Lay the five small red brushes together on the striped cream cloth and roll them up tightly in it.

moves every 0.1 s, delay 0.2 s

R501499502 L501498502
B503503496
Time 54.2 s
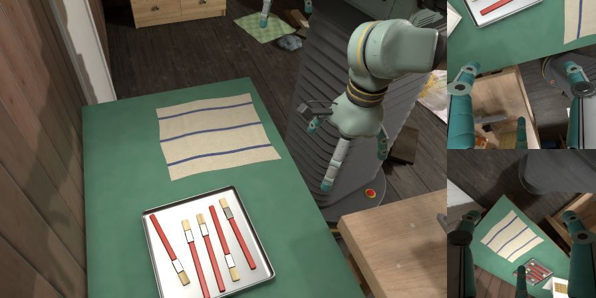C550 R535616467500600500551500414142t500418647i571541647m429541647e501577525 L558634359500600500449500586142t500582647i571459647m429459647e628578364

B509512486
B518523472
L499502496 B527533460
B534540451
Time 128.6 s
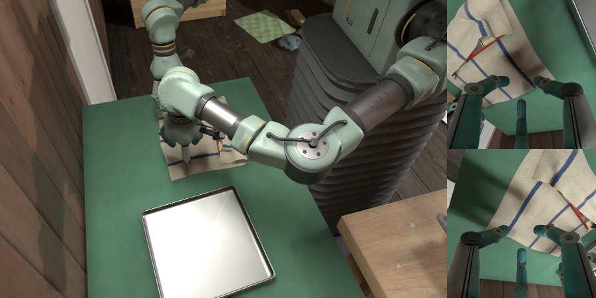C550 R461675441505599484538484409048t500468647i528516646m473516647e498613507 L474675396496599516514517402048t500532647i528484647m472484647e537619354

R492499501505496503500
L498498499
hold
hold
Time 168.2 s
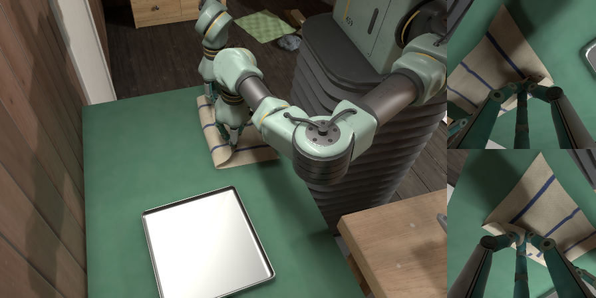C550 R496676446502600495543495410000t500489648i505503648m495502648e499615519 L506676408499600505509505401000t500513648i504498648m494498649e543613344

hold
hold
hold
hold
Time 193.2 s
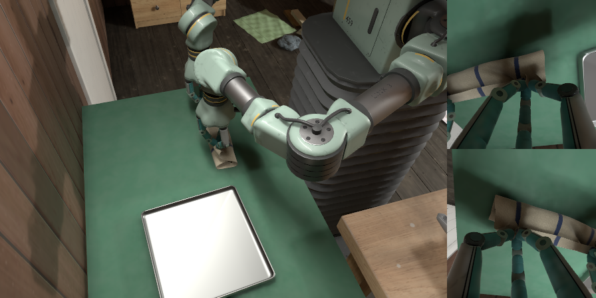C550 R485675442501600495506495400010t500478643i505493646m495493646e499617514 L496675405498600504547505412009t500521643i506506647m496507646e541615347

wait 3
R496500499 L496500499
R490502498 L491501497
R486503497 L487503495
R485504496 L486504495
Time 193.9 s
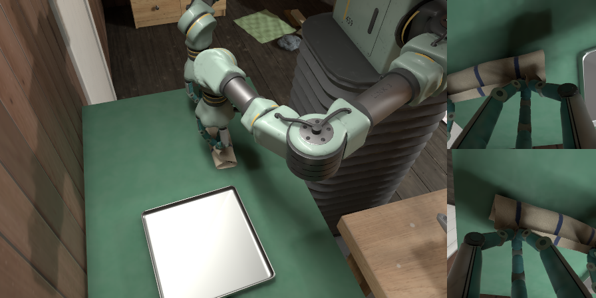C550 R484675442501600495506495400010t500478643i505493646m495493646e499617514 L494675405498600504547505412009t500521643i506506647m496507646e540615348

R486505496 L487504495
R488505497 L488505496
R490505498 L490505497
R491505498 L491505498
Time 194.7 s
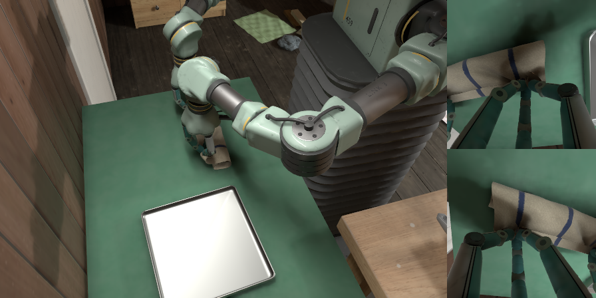C550 R476679440501600495506495400010t500478643i505493646m495493646e499618510 L487679402498600505547505412009t500521643i506506647m496507646e539616350

hold
hold
hold
hold
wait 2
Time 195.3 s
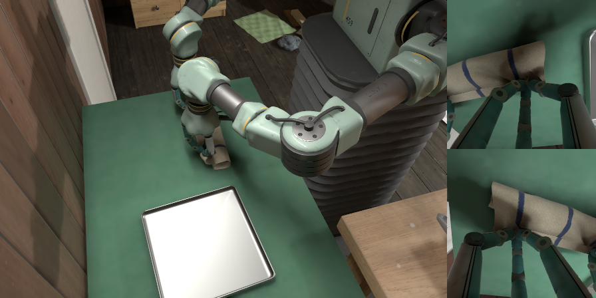C550 R476679440501600495506495400010t500478643i505493646m495493646e499618510 L487679402498600504547505412009t500521643i506506647m496507646e539616350

R500502500 L499501500
R499505500 L497504500
R499508499 L497507500
R499508500 L497508499
R500508500 L498508499
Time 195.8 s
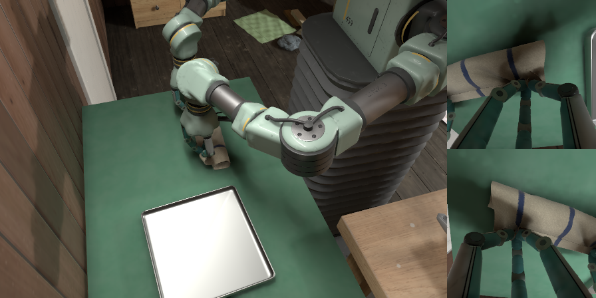C550 R475680440501600495506495400010t500478643i505493646m495493646e499619509 L486680402498600505547505412009t500521643i506506647m496507646e538617351

R500507500 L500507500
R500507500 L501507500
R500506500 L501506501
L500504500
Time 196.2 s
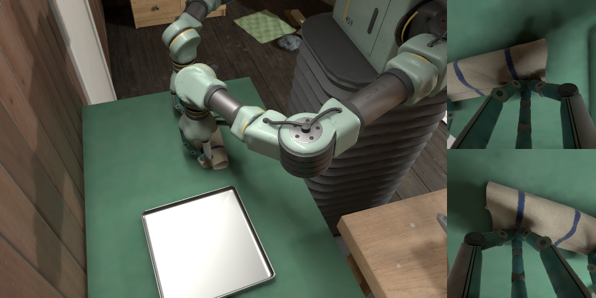C550 R475684440501600495506495400010t500478643i505493646m495493646e500620509 L485684402498600504547505412009t500521643i506506647m496507646e538619352

hold
hold
R502499501 L502499501
hold
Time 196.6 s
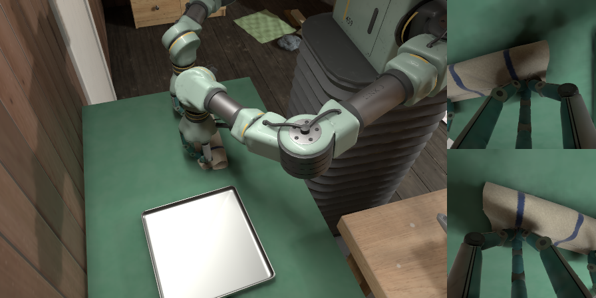C550 R475685440501600495506495400010t500478643i505493646m495493646e500621508 L485685402498600504547505412009t500521643i506506647m496507646e538619352

hold
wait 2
R500498500t500507497i473492480m527492480 L500498500t500492497i471509479m527508480
R500497501t500489506i495505499m505505499 L500497499t500511506i494496498m504494499
R499496501t500458508i538530509m461530509 L499496499t500542508i537470508m460469508
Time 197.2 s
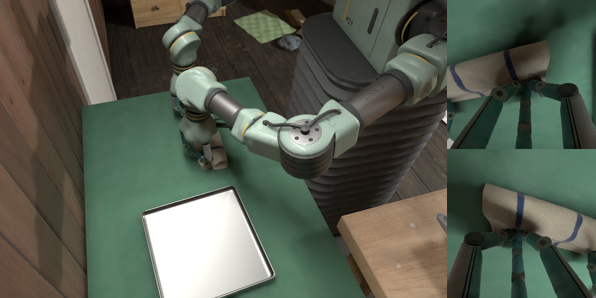C550 R475685440501600495506495400010t500478643i505493646m495493646e500621508 L485685402498600504547505412009t500521643i506506647m496507646e539620352

R498496501t500442503i565543502m440542504 L498496498t500555504i559458503m440457503
R496496501i560540499m439540499 L498495498t500547498i561460498m438460498
R496495501i547531488m461526492 L498494498i548470488m460475492
R497491501t500492497i529521485 L498491498t500510497i532479485
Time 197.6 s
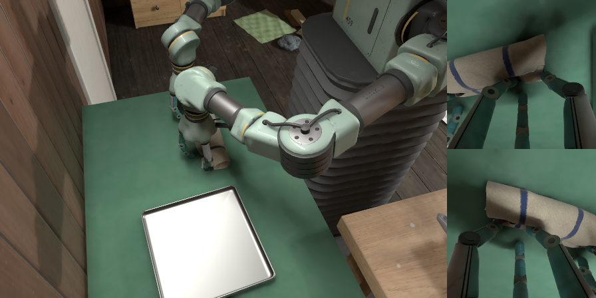C550 R474684440501600495506495400095t500432650i544522655m456522655e500621508 L484684401498600504547505412092t500566651i542478655m457477654e538619352

R498486501t500497499i520515487 L498487498i521486487
R499480501i512509492 L499481498i513492491
R498477502i499499501 L500477498i496503503
R497473502i490493507 L503472498i489507507
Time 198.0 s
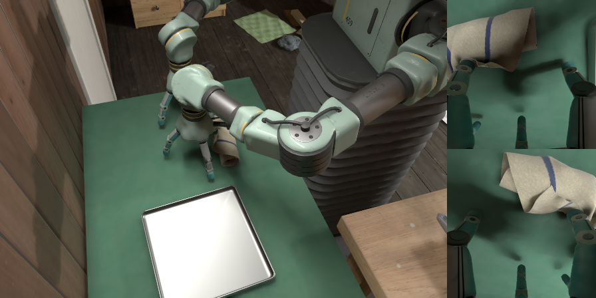C550 R473681440501600495506495400142t500418646i581548640m430541647e499618508 L483681400498600504547505412142t500582647i582452640m429460647e538616352

R496471502i488492508 L506471498i488507508
R495474502 L507474497i492505504
R495479502i496497502 L508479497
R498487502
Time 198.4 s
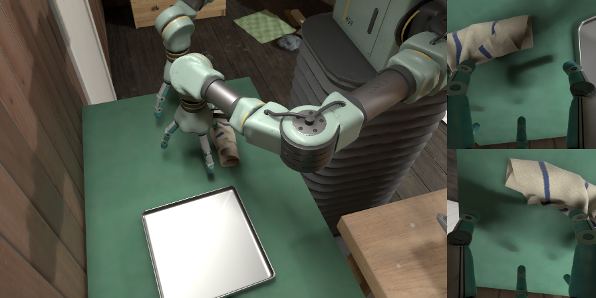C550 R471671441500600495506495400142t500418646i573543646m430541647e498612509 L484671399497600504547505412142t500583646i573458646m429459647e538611350

L504493500
hold
L501498501
hold
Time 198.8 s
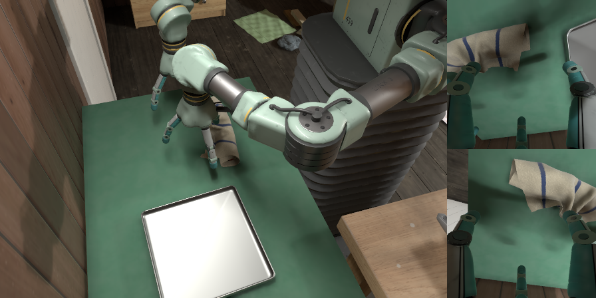C550 R470668441501600495506495400142t500418646i571541646m429541647e498610509 L485668399498600504547505412142t500582647i570459646m429459647e539609348

R501499501 L501499500
R499504504501500501500 L499502498497500499500
R497510507503500503500 L497506494494500499500
R495517510505500504500 L494512490489500498500
R495521512506500505500 L491517485486500497500
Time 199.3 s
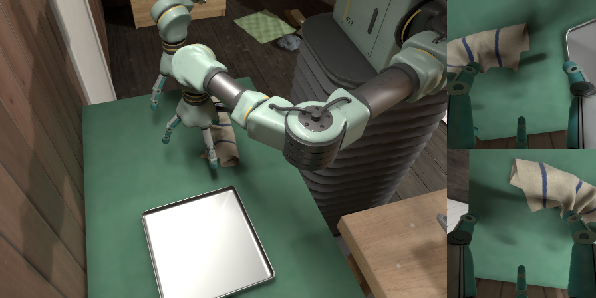C550 R469670442500600497506497400142t500418646i571541646m430541647e498610509 L485669398498600502547502412142t500582647i571459646m429459647e538609349

R495522512506500505500 L490520482484500497500
R496521511505500505500 L490520482484501497500
R496517509504501504500 L493517486487501498500
R498514507503501503500 L495513491491500499500
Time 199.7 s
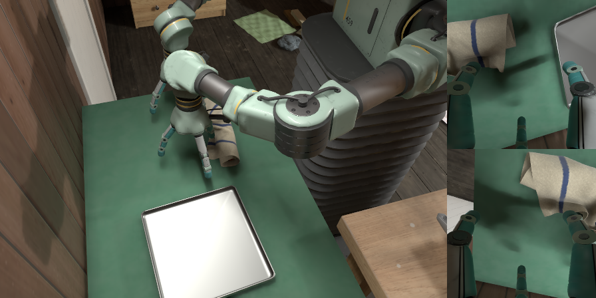C550 R467678446493600504506505400142t500418646i571541646m430541647e498613509 L481677391502598482547483413142t500582647i571459646m429459647e534608356

R499511504 L498510496495500499500
R501510502 L500510498
R501509501 L501510499499500500500
R501508501 L501509500
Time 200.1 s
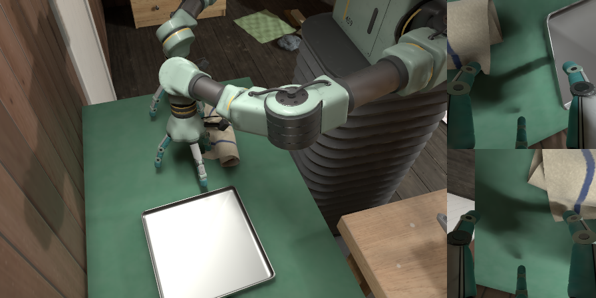C550 R466682448492599506505507400142t500418646i571541646m430541647e499616509 L479680389504597476546477414142t500582647i571459646m429459647e532609360

R501505500 L501506500
hold
hold
hold
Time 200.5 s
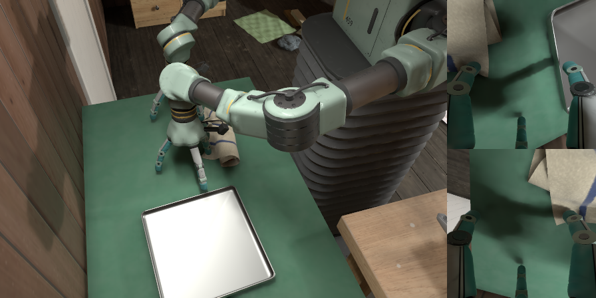C550 R466685448492599506505507400142t500418646i571541646m430541647e499617509 L479683389503597476546477414142t500582647i571460646m429459647e532611360

Ri500500501 Li500499501
hold
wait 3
Ri500501499 Li501499499
hold
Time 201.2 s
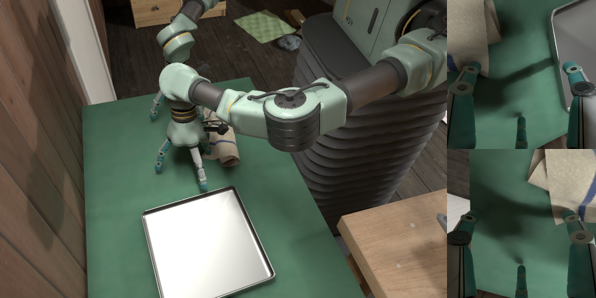C550 R466685448492600506505506400142t500418646i571541647m430541647e499617509 L479683389504597477547478414142t500582647i571460647m429459647e532611360

Li501498499
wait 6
Li501498499
hold
hold
R498500504 L501500497
R495501508 L501500494
R492501513500500501500 L501500490
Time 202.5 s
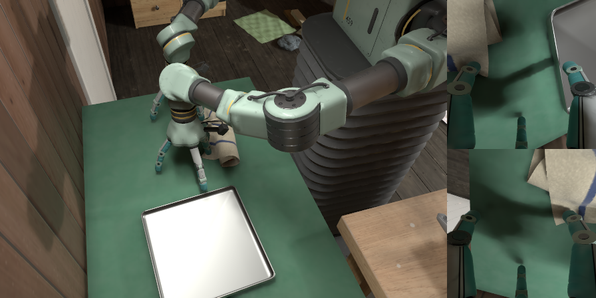C550 R466685448492599506505507400142t500418646i571541646m430541647e499617509 L479683389504597477546478414142t500582647i571459646m429459647e532611360

R491500515 L501500489
R491500516i497497502 L500500487i499502501
R491499516i497496503 L500500487i498503502
R491499516i496495503 L500500487i497504502
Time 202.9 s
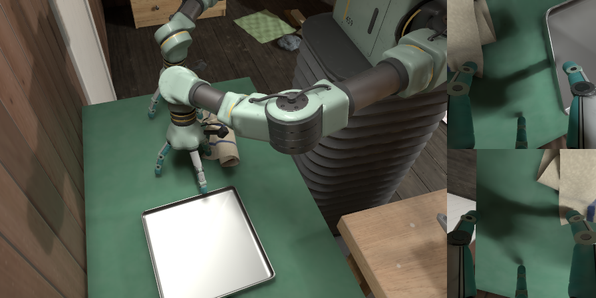C550 R463685452492599506505506400142t500418646i574544645m430541647e499617512 L479683385504597477547478414142t500582647i574455645m429459647e533611358

R492499516i494494504 L501500487i495505503
R492500515 L501499488i494506504
R493500514i493494504 L501499488i493506504
R493500514i493493504 L501499488i493506504
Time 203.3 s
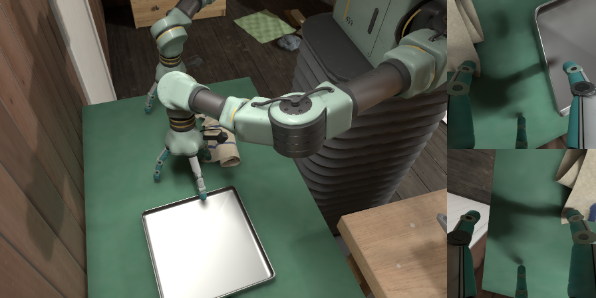C550 R460685457492600506505506400142t500418646i574544645m430541647e499617515 L479684381504597477547478414142t500583646i575456644m429459647e534611356

R494500514i492493504 L501500489i493506503
R496500510i492492504 L501500492i493506503
R498500506 Li493505503
Ri492492503 Li493505503
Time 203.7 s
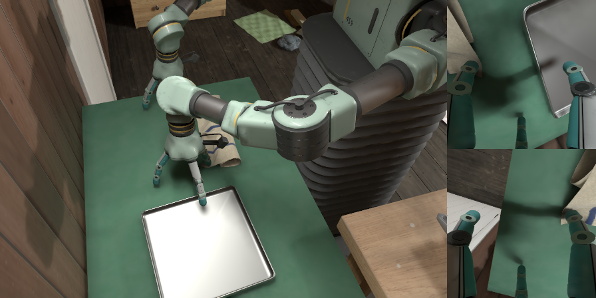C550 R458685461492600505505506400142t500418646i573543646m430541647e500617518 L479683378504597477547478414142t500583646i572459646m429459647e536611354

hold
hold
hold
hold
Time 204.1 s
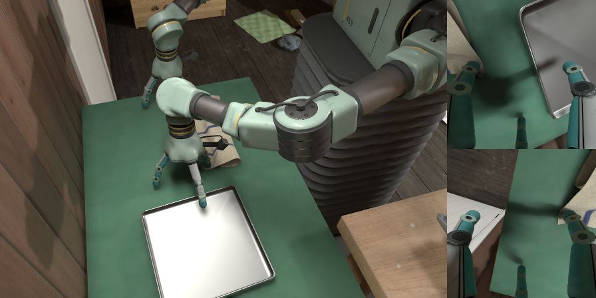C550 R458685462492600505505506400142t500418646i571540647m430541647e500617518 L479683377504597477547478414142t500582647i572459646m429459647e536611354

Li493504503
hold
hold
hold
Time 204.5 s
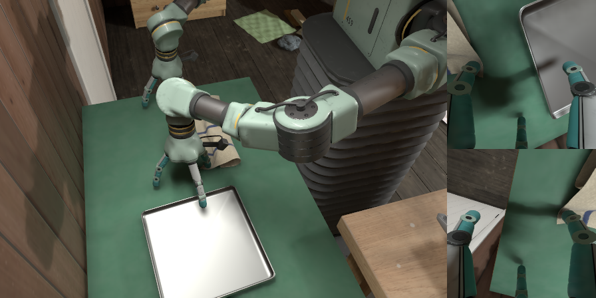C550 R458685462492600505505506400142t500418646i570540647m430541647e500617518 L479683377504597477547478414142t500582647i572459646m429459647e536611354

Ri495496503 Li493504503
hold
hold
hold
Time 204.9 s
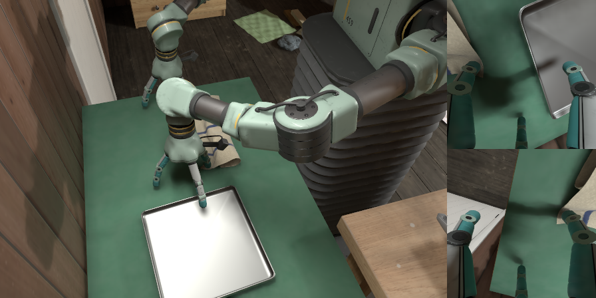C550 R458685462492600505505506400142t500418646i571540647m430541647e500616518 L479683377504597477547478414142t500582647i571459647m429459647e536611354

Ri495496502 Li492504503
hold
R500501501 L500500499
R497501500i495497502 L497500498
R494501500 L494500496
R491500499 L492500496
R489500499 L491500496
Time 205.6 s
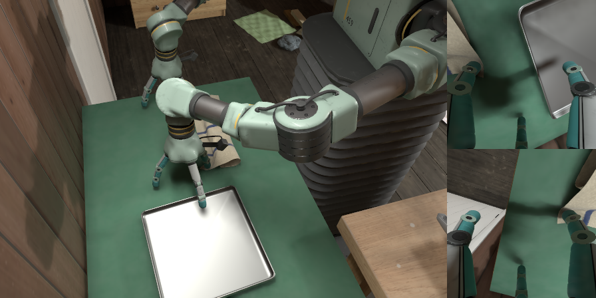C550 R457685462492600506505506400142t500418646i572540646m430541647e499617518 L479683376504597477546478414142t500582647i571460647m429459647e535611354

R489500498 L491500496
R490500498 L491500496i492501503
R490500498i492498503 L492500496
R491500499i491499503 L493500497
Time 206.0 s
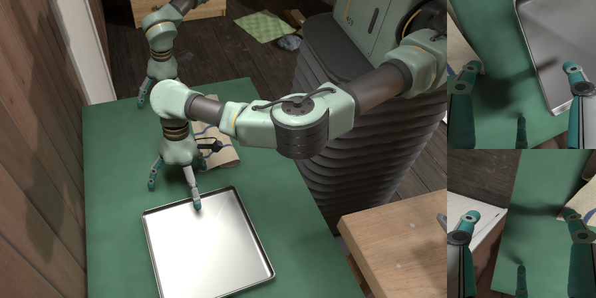C550 R453685461492600506505506400142t500418646i573539646m430541647e499616515 L475683375504597477546478414142t500582647i572461647m429459647e534611356

R494500499 L495500498i492500502
hold
Ri491499503 Li492499502
Ri490499503 Li492499502
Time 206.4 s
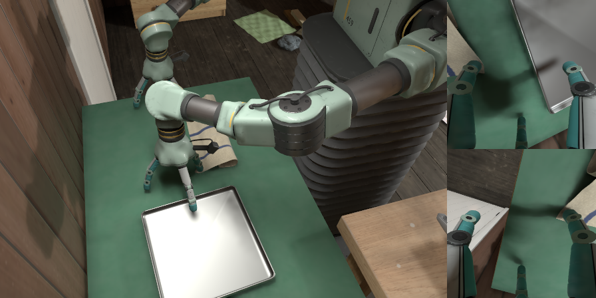C550 R451685461492600506505506400142t500418646i572540646m430541647e499616513 L474683374504597477546478414142t500582647i571461647m429459647e533611357

hold
Ri490499503 Li492499502
Li492498502
Ri491500502
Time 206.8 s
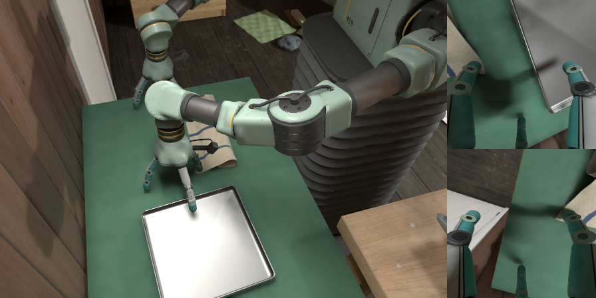C550 R451685461492600506505506400142t500418646i571540647m430541647e499616513 L474683374504597477546478414142t500582647i571460647m429459647e533611357

hold
Li493498502
Ri493499502
Ri494499502
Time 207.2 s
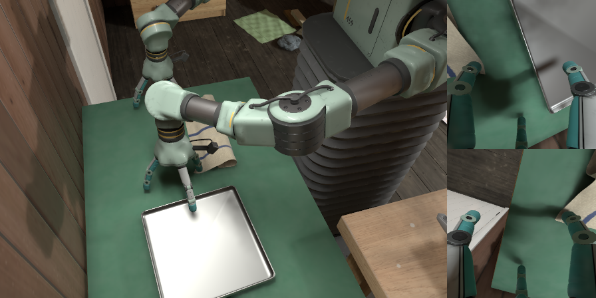C550 R451685461492600506505506400142t500418646i569541647m430541647e499616513 L474683374504597477546478414142t500582647i570460647m429459647e533611357

hold
hold
Ri495499502
R500498500 L500498500i493498501
R500492500501500501500i495499503 L501493501
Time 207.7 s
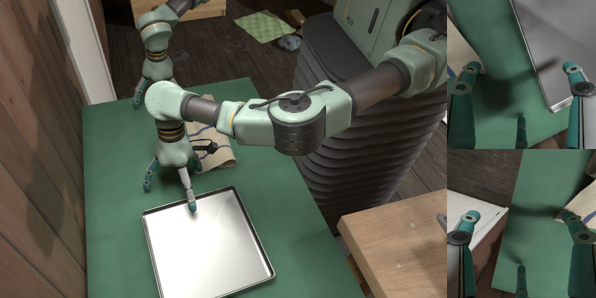C550 R451685461492600506505506400142t500418646i570541647m430541647e499616513 L474683374504597477546478414142t500582647i571460647m429459647e533611357

R502487498501496501500 L505487503499501501500i494498501
R506483494501488501500i498499502 L513483509501505501500i498499501
R511481489501479500500i503500499 L524481516503509500500i505501499
R514481486501471499500i505500498 L534481523504513499500i506502499
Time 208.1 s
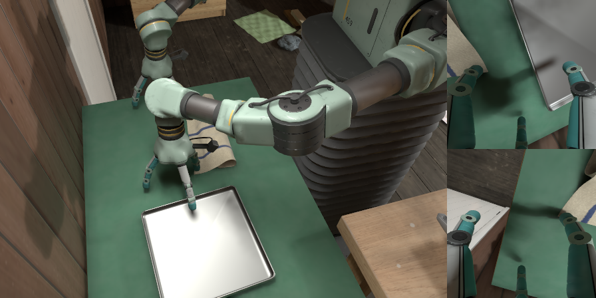C550 R451681460491599506513507401142t500418646i566540649m430541647e499614513 L476680376503597477543478412142t500582647i565457648m429459647e534608355

R515482482501466498500 L539482528505515498500
R516484480501464498500i503501498 L541486532506517498500
R516488478502463498500 L540490535506517498500
R516492476502463498500 L539494538506518498500
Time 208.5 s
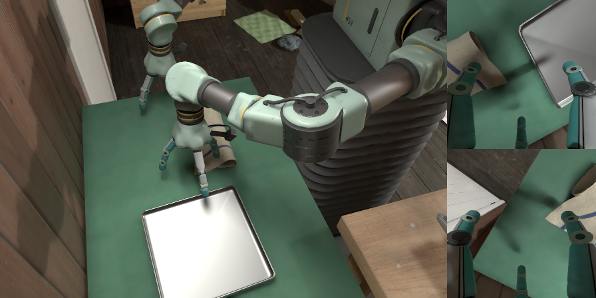C550 R456676455491600504546508412142t500418646i570540647m430541647e498609512 L487675384501598482529482406142t500582647i570459647m429459647e539605348

R516496474501463498500 L539497541506518497500
R516498473501463498500 L538499544506518497500
R517499472501463498500 L536501545506517497500
R517499471501463499500 L533502546506516498500
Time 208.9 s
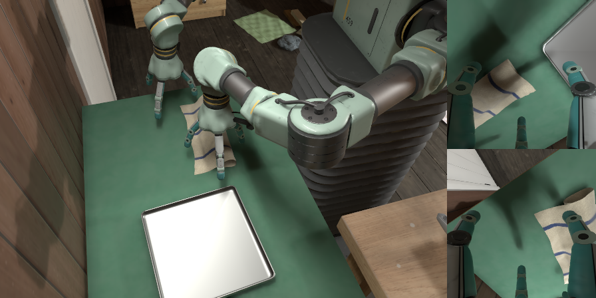C550 R461674444492600502583508445142t500418646i571541646m430541647e498606507 L502674400500599490505490401142t500582647i570459647m429459647e540606347

R518499469501463499500 L530502547506515498500
R519500466501463499500 L526502549505514498500
R520500464502464498500 L523502549504513498500
R520501463502465498500 L519502548504511499500
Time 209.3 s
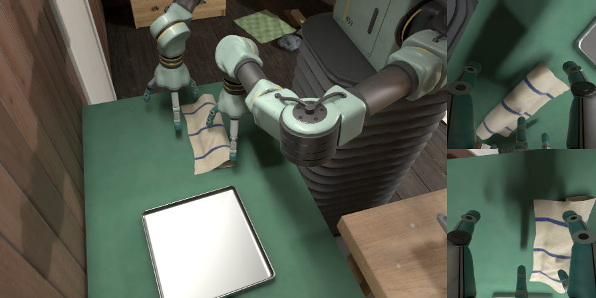C550 R467675433493600500599507487142t500418646i571541646m430541647e498605499 L512675416501600496487496401142t500582647i570459647m429459647e536609352

R518501465501469498500 L515502543503509499500
R515501472500476499500 L511502534503507499500
R511500482500484500500 L508501523
R506499491500492500500 L504500513
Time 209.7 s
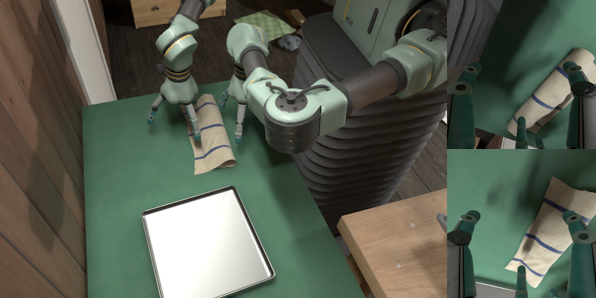C550 R472675422495600500598505519142t500418646i571541646m430541647e500604488 L516676429502600499477499403142t500582647i570459647m429459647e531612362

R503499497
L501499502
hold
hold
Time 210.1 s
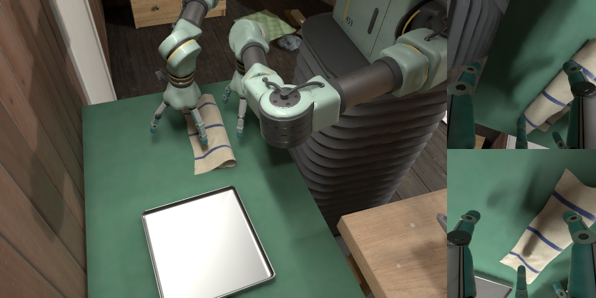C550 R473676420495600500596504526142t500418646i571541646m430541647e500604485 L517676432502600500475500403142t500582647i570459647m429459647e530613364

R502507502500502500500 L502507499500501500500
R504515504500503499500 L502515498501502500500
R505524506499504499500 L502523497501503499500
R505525506499505499500 L500525497501503499500
R508519505 L497519497
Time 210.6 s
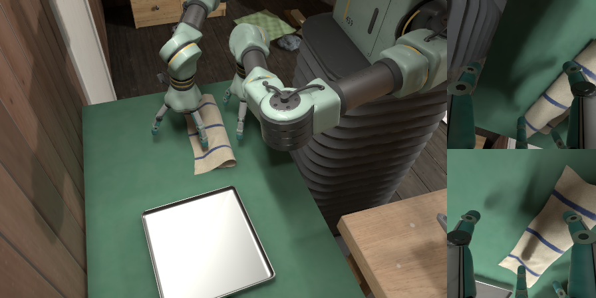C550 R474680421496600500597504524142t500418646i571541646m430541647e500607486 L517681432503600500473501404142t500582647i570459647m429459647e531616363

R510510505 L493511498
R512503504 L492503498
R511500503 L492500498
R508499502 L495499499500501500500
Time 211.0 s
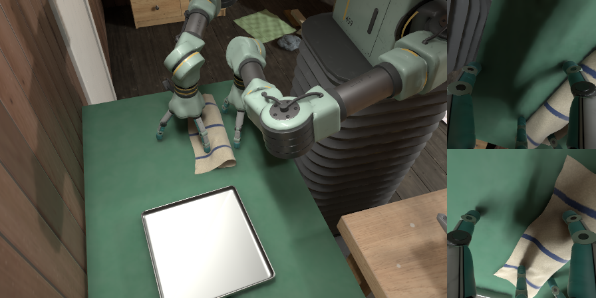C550 R477686422497600499598503520142t500418646i571541646m430541647e500611488 L515686431503600501472502404142t500582647i570459647m429459647e532619363

hold
hold
hold
hold
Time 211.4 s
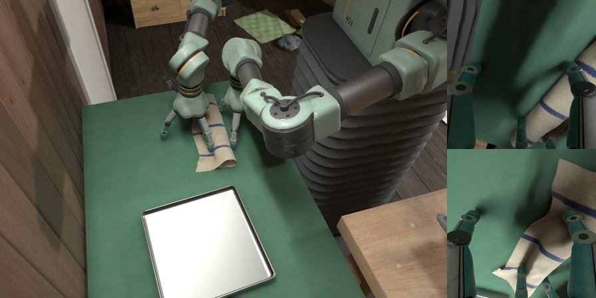C550 R479686422497600499598503520142t500418646i571541646m430541647e500611489 L514686430504600501471502404142t500582647i570459647m429459647e532619363

hold
R502498501 L500498500
R503498501 L499498500
hold
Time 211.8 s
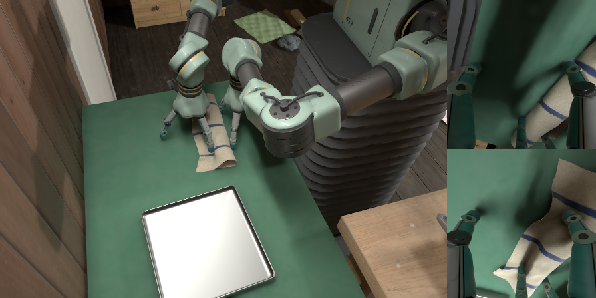C550 R479686422497600499598503520142t500418646i571541646m430541647e500611489 L514686430504600501471502404142t500582647i570459647m429459647e532619363

R503499501 L499499500
hold
hold
L501499501
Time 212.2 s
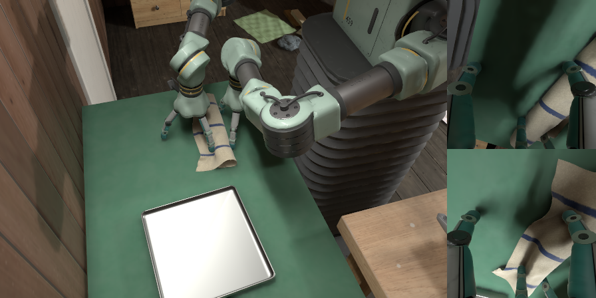C550 R479686423497600499598503520142t500418646i571540646m429541647e500611489 L513686430504600501471502404142t500582647i570459647m430459647e532619363

Ri500501500
hold
Rm499501499 Lt500499500
hold
hold
Ri500502500 Lm498501500
Lt500501500
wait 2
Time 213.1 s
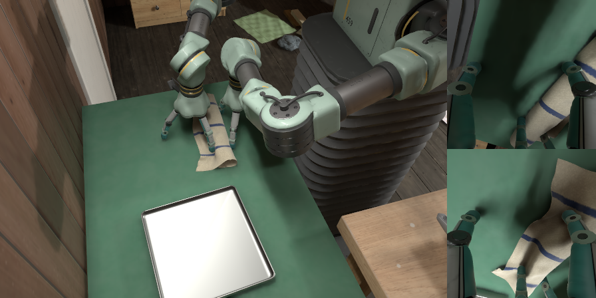C550 R479686423497600499598503521142t500418646i571540647m429541646e500611489 L513686430504600501471502404142t500582647i570459647m429459647e532619363

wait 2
Rm499501500 Lm498500499
Ri500503499 L500499500
hold
R503499501500499500500 L500499500500501500500
hold
Rm500501500 L500498500m497500499
Ri501503499
hold
